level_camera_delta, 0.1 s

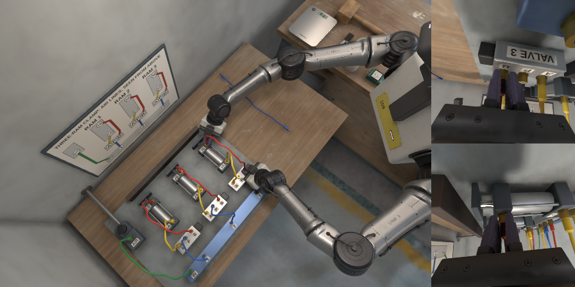R -30 1081 365, -26 82 -51, 89 0 -45, 11. L 133 1100 228, -42 82 38, -66 0 -75, 11. Base. Camera 1170, 0 95 31, 100 0 0

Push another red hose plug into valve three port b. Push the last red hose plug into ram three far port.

R500497500500500500515 L499497500501500501515 B500500500
